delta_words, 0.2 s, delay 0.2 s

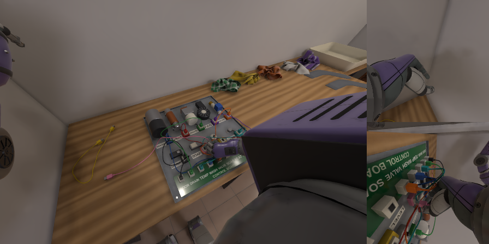R 121 504 288, -40 57 72, -89 -3 -46, 3, tips 15 34 124, 16 59 125, 7 44 66, -10 41 60. L -514 127 412, -16 74 66, 97 0 24, 13, tips 15 -27 125, 15 -66 125, 6 -43 74, -10 -40 66. Base. Head -28 50. Camera 1410, 0 76 64, 100 0 0

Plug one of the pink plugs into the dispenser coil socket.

R left 12 up 3 near 6 close 3t501505499i501495498m500500500r500500500 L right 0 open 1t500500500i500500500m500500500r500500500 B500500500
